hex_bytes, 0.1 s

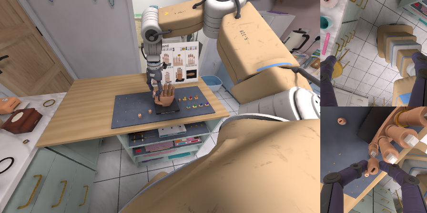R -28 382 449, 0 100 -1, 71 0 -71, 14, tips 0 -16 146, 0 15 146. L -412 200 -55, 0 100 0, 76 0 65, 126, tips 0 75 146, 0 -74 147. Base. Head -40 48. Camera 536, 0 74 67, 100 0 0

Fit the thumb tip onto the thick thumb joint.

8178018087FC7F9831FFB800800800800800800800800800800800800000800800800800800800800800800800800
